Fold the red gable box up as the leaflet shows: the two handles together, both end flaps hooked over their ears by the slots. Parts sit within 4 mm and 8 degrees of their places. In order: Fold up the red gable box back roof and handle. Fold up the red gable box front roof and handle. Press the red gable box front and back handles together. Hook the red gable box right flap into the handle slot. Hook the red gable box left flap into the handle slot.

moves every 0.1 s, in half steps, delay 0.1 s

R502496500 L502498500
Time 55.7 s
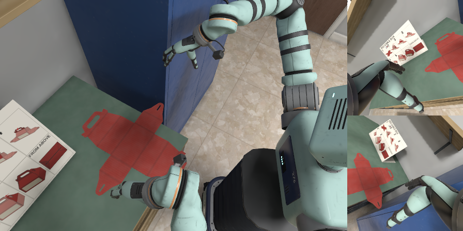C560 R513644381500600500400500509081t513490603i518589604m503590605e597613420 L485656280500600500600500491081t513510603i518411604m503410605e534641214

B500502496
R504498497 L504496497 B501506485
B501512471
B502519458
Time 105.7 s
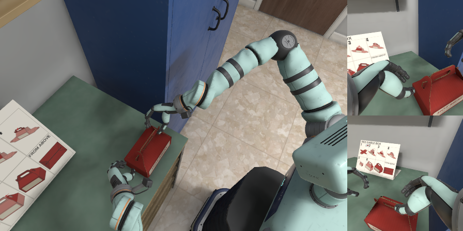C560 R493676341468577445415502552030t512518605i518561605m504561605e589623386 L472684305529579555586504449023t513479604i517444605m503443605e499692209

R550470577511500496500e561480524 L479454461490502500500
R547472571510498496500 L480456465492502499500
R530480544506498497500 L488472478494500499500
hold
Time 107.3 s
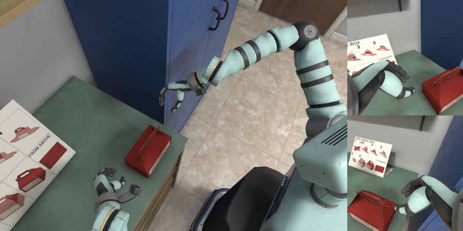C560 R503671357471582451414501552030t512518605i518561605m504561605e605619392 L467676297530582549585500448023t513479604i517443605m503443605e497681205

hold
hold
hold
hold
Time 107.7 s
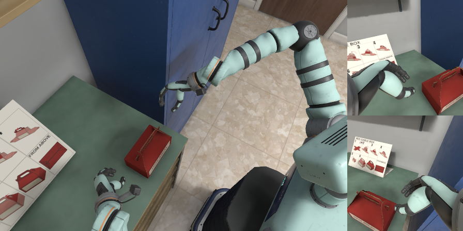C560 R503671357471582451414501552030t512518605i518561605m504561605e605619392 L467676297530582549585500448023t513479604i517443605m503443605e497681205

done
